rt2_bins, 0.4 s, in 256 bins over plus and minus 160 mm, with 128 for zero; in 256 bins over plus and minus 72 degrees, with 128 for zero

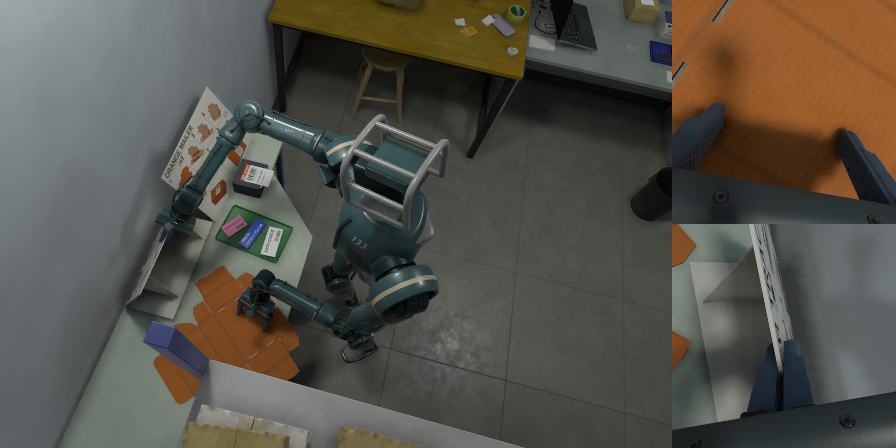R 644 -269 236, 62 14 -77, 72 -49 49, 3. L 455 21 18, 36 28 -89, 61 -79 0, 100. Base. Camera 408 484 1671, -20 -39 -90, -94 34 5

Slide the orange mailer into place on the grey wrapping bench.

0 128 128 117 128 128 128 255 128 128 148 128 128 128 117 128 128 128
